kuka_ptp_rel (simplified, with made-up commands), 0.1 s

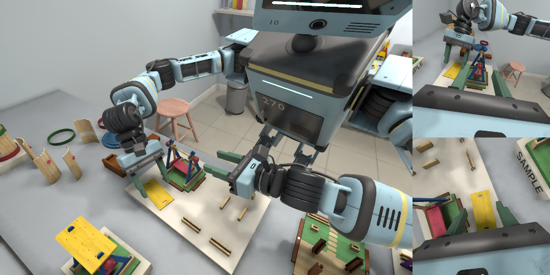R joints 115 32 -82 74 -74 72 -51, 628 -119 858, 2 50 -86, 100 -3 0, 65. L joints 105 44 -78 111 -57 25 -47, 510 -2 956, 13 -96 -24, -99 -13 0, 50. Torso joints 330. Base. Camera 784 217 1326, -57 -52 -64, -69 72 2

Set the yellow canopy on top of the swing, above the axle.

R: PTP_REL {A1 -0.61, A2 -0.06, A3 -0.10, A4 -0.18, A5 -0.27, A6 -0.49, A7 -0.36}
